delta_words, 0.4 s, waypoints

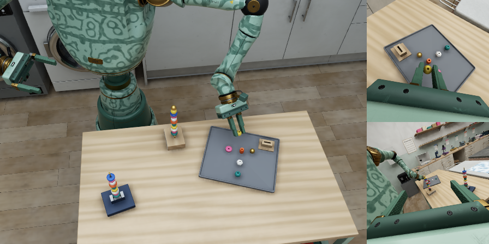R -461 887 861, 96 7 -25, -26 14 -96, 110. L 215 1122 802, 32 71 -63, -89 -1 -45, 21. Base. Camera 1204, 0 80 60, 100 0 0

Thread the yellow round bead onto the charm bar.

R near 1 L left 64 up 40 near 65 ccw 1 close 3 B500500500
